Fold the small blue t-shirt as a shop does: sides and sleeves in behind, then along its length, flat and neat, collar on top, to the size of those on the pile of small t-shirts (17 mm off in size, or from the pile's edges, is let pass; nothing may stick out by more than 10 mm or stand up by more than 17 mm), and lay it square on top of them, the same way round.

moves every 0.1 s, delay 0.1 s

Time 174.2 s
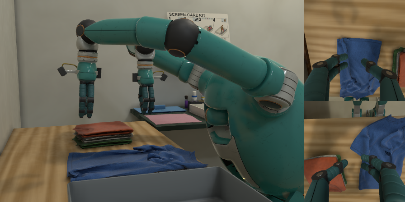C508 R492552557500600500530500405030t500476646i512524647m488523647e483495632 L449545500494600497475501597031t500525646i512477646m488477646e517492465

B500489499
hold
hold
hold
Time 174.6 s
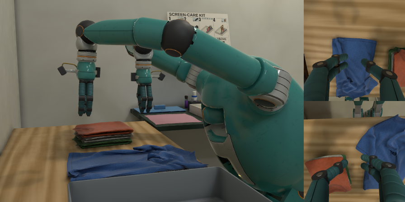C508 R491552561500600500530500404030t500476646i512524647m488523647e482495635 L448545505494600497476501597031t500525646i512477646m488477646e516492468

hold
R500500501
hold
hold
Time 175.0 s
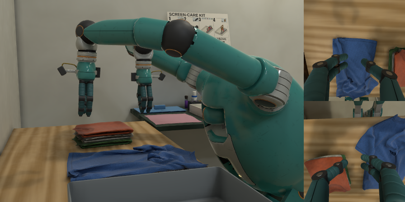C508 R491552560500600500530500404030t500476646i512524647m488523647e482495635 L448545504494600497476501597031t500525646i512477646m488477646e516492467

L503500500500499500500i500499500m500499500
L515502502500495500500t500501499i500498500m500498500
L527503503501491499500
L533505503501490499500t500501500
